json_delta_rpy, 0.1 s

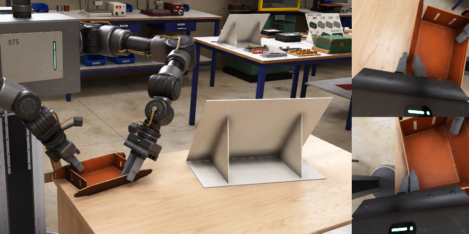R 462 0 882, -3 58 -82, 100 5 0, 2. L 594 95 886, 3 -53 -85, -100 -6 0, 19. Base. Camera 1668 -598 1514, -74 59 -32, 61 79 6

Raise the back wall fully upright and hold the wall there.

{"right": {"grip": 0.00}, "left": {"position": {"x": -1.3, "y": -0.1, "z": 0.4}, "grip": 0.13}}
